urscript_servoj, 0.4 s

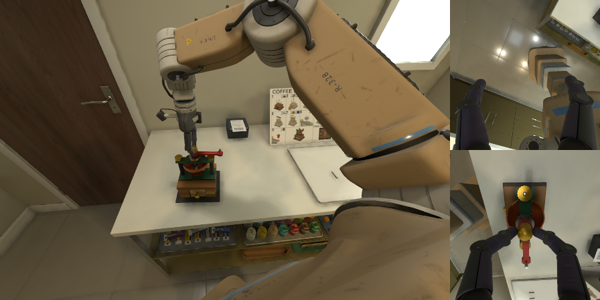R joints 125 5 -140 71 -55 46 -168, 491 -203 225, 0 0 -100, 80 -60 0, 24, tips 0 -20 146, 0 20 147. L joints 169 21 -142 98 -80 66 -132, 317 298 438, 0 0 -100, 0 -100 0, 126, tips 0 75 146, 0 -74 147. Torso joints 512. Base. Head -36 42. Camera 89 -48 588, 60 -44 -67, -58 -81 0
servoj([2.1755, 0.0864, -2.4471, 1.2336, -0.9624, 0.8000, -2.9290]) # right
rq_move(207) # right
set_thumb([0.000, -0.020, 0.146]) # right
set_index([0.000, 0.020, 0.147]) # right
servoj([2.9561, 0.3735, -2.4713, 1.7176, -1.3981, 1.1447, -2.3059]) # left
rq_move(0) # left
set_thumb([0.000, 0.075, 0.146]) # left
set_index([0.000, -0.074, 0.147]) # left
set_torso([0.512])
set_base([0.000, 0.000, 0.0000])
set_head([-0.6230, 0.7292])

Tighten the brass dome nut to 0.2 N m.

servoj([2.1691, 0.0859, -2.4348, 1.2213, -0.9843, 0.7984, -2.8744]) # right
rq_move(245) # right
set_thumb([0.000, 0.001, 0.138]) # right
set_index([0.000, -0.009, 0.133]) # right
set_base([0.000, 0.000, 0.0001])
